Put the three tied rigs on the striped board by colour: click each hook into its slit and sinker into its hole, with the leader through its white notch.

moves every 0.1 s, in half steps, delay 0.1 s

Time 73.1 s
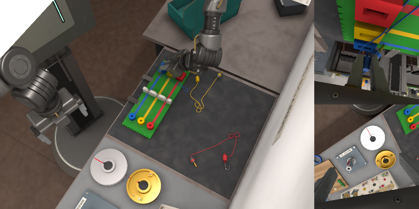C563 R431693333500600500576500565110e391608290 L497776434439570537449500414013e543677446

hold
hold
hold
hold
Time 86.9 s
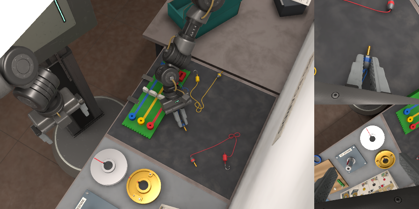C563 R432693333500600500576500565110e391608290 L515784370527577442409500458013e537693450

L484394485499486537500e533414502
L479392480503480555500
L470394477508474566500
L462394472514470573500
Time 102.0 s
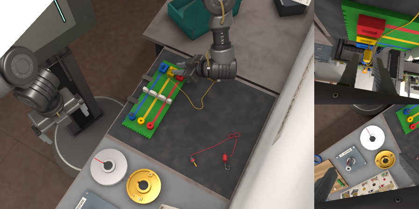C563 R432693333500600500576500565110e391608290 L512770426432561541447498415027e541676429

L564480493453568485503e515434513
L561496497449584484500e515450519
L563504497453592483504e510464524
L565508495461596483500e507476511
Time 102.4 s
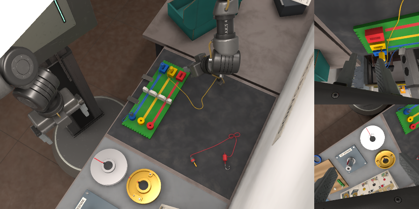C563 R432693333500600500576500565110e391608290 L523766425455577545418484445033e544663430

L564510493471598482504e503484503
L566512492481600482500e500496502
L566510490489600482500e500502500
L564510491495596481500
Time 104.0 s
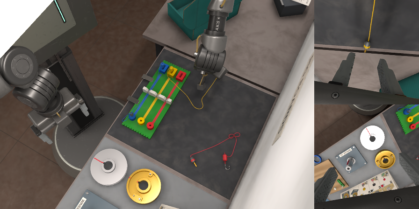C563 R432693333500600500576500565110e391608290 L552772422531588535426500568041e545663433

L514548515500498500488e495548522
L514550517e494552524
L514546517e493546522
L512538514
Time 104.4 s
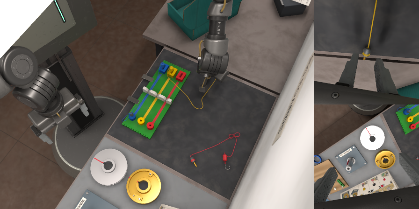C563 R432693333500600500576500565110e391608290 L555781425531588535426499567029e544671436

L509532510
L506520507
L503514503e496518509
Le498512509
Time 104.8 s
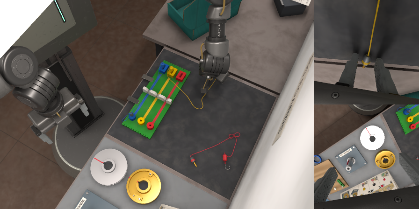C563 R432693333500600500576500565110e391608290 L556787427531588535426499567029e543676438

hold
hold
L500498500500500500471
hold
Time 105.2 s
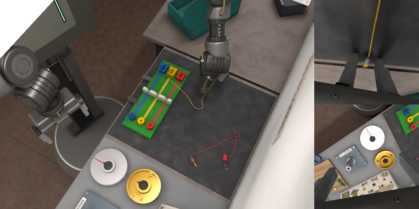C563 R432693333500600500576500565110e391608290 L556787427531588535426500567029e542678439

hold
hold
hold
hold
L500486498
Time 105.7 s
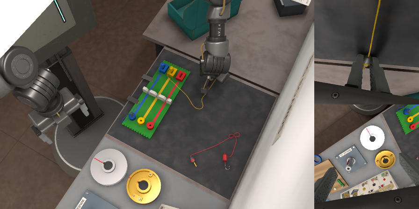C563 R432693333500600500576500565110e391608290 L557787427531588535426500567013e542678439

L499464496
L502430491
L503402485499500504500
L505384470499502513500
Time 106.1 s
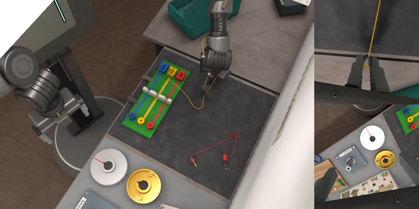C563 R432693333500600500576500565110e391608290 L557778426531589534426500567013e544673441

L508378455497504523500e512406499
L512382437497508532500e508404482
L514390422494510536500e501404469
L514396414493510539500e493418456
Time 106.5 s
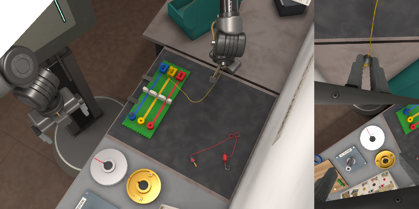C563 R432693333500600500576500565110e391608290 L558754416517593532430489570013e546655442

L516398412491512539500e488422443
L513398410489512540500e481424429
L511398409487512540500e473430416
L495408404485512541500e465444408
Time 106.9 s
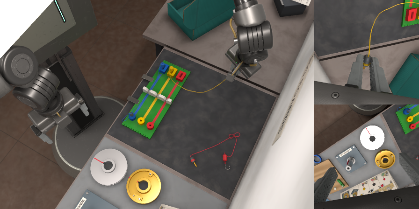C563 R432693333500600500576500565110e391608290 L561733398492597525441476577013e544639431

L472418400485512539500e460456403
L437442400483512539500e467478422
L407470407481510540500e478490452
L389492416481510540500e490504478
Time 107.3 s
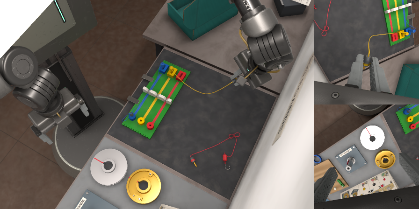C563 R432693333500600500576500565110e391608290 L556719380471594517454471584013e537630413

L380498422479510540500
L378502423476510539500
L380500422475508539500
L377500425475506539500
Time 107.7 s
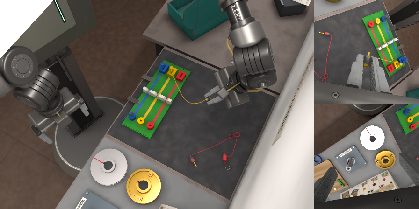C563 R432693333500600500576500565110e391608290 L530718361445583506470474592013e535632409

L375502434474506537500
L367502454472506536500
L363502478472504536500
L361502503471502534500
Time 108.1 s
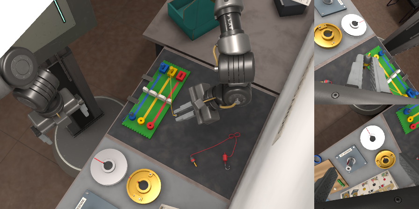C563 R432693333500600500576500565110e391608290 L504718349426567496480484597013e538643411

L365502520473500531500
L366506526478500526500
L368516524482500519500
L386546507490498511500
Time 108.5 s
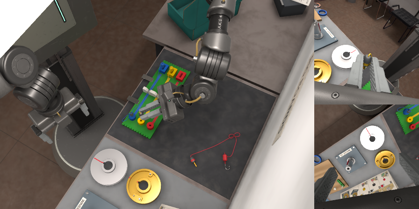C563 R432693334500600500576500565110e391608290 L477720353414550488484497599013e543661424

L411578489
L445596478
L472598478
L489598488
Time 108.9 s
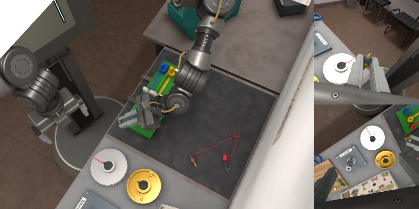C563 R432693333500600500576500565110e391608290 L461733351413547486484499599013e539675420

L497596503
L495590524
L492582543
L501566562
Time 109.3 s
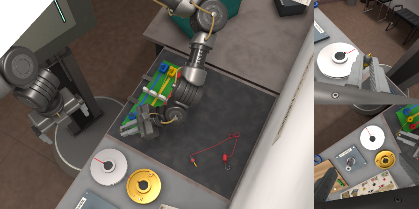C563 R432693333500600500576500565110e391608290 L459754353413547486483500599013e534686417

L519552571
L541538574
L556526569
L557522556
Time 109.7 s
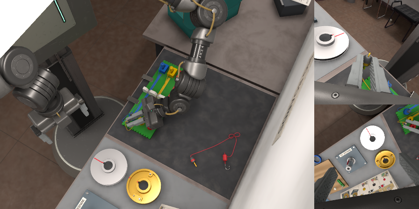C563 R432693333500600500576500565110e391608290 L463764365413547485483500599013e535690426

L547524542
L529530526
L515536513
L505536505
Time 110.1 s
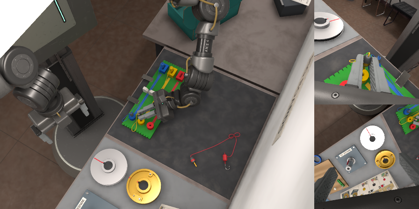C563 R432693333500600500576500565110e391608290 L473770374413547485483500599013e537690432

L500532502
L498524500
L500516500
hold
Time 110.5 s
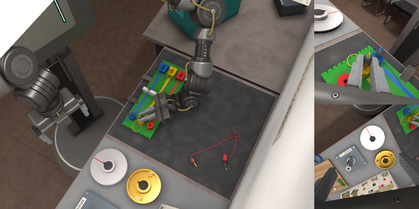C563 R432693333500600500576500565110e391608290 L474776375413547485483500599013e535693431

hold
L500500500
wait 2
L500502500
L500506500
L500512500
